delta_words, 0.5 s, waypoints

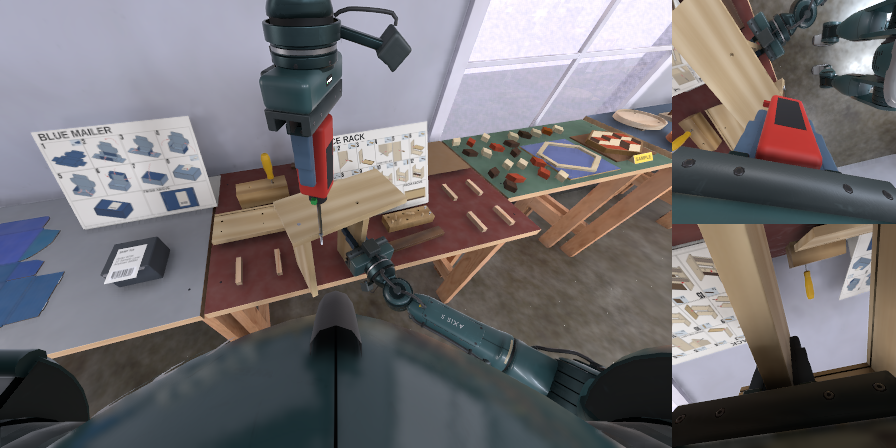R 37 466 390, -48 -2 88, -88 -1 -48, 16. L -30 181 266, 0 100 0, -29 0 -96, 42. Base. Head 0 49. Camera 1403, 0 75 66, 100 0 0

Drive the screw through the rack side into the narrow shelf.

R down 1 tipnear 1 cw 1 tipleft 1 close 16 L right 35 up 41 away 48 cw 8 close 10 B500500500 E500500
